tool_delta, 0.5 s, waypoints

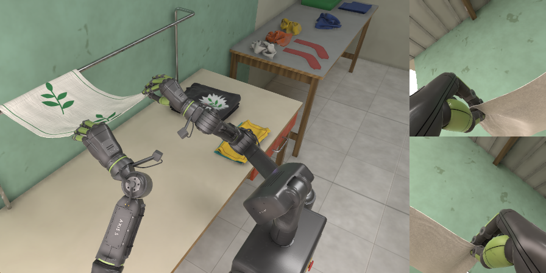R -169 593 946, -86 26 45, -23 -97 12, 0, tips 14 42 124, 22 48 125, 6 49 127, -12 47 122, -27 75 109. L -305 591 735, -75 25 62, 20 97 -16, 0, tips 13 -41 124, 21 -48 125, 8 -51 126, -12 -47 122, -28 -49 109. Base. Camera 1968, 2 63 77, 100 -3 0

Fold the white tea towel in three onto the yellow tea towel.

R500500501500500500500t506535481i497480489m499487493r500501500l500497500 L500500501500500500500t507464481i497521489m497512493r500500500l500499500 B387491497
